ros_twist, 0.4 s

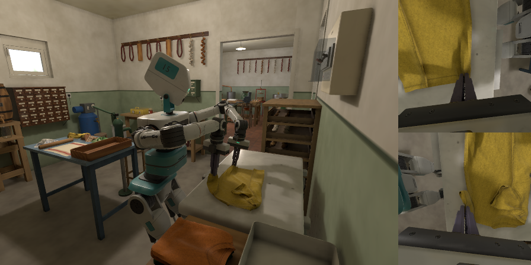R 380 -118 942, -7 -2 -100, 96 -26 -6, 4. L 436 161 890, -14 0 -99, -99 1 14, 3. Base. Camera 640 -1013 1388, -34 91 -24, 94 35 -1

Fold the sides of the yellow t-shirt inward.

right_twist: {linear: {x: 0.119, y: -0.001, z: 0.050}, angular: {x: 0.00, y: 0.09, z: 0.45}}
right_gripper: {position: 0.005}
left_twist: {linear: {x: 0.035, y: -0.002, z: 0.020}, angular: {x: 0.01, y: 0.17, z: 0.00}}
left_gripper: {position: 0.006}
cmd_vel: {linear: {x: 0.000, y: 0.000}, angular: {z: 0.000}}
